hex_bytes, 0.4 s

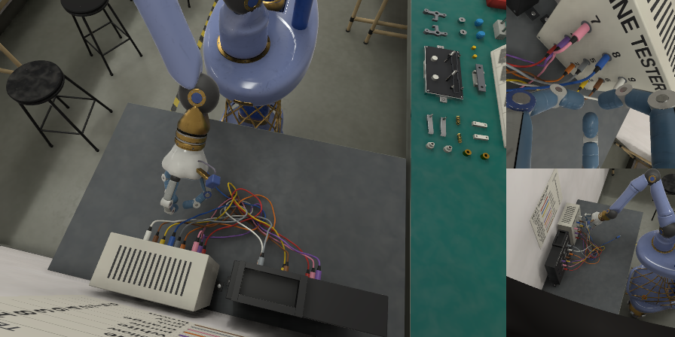R -151 610 169, -25 72 -65, -94 -34 -2, 19, tips 0 -17 133, 15 9 132, -16 9 133. Base. Camera 809, 2 92 39, 100 -2 0

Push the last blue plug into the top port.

5F47927836C546DBA9F558008437D77AE7D87BD8607CE7BD800800800
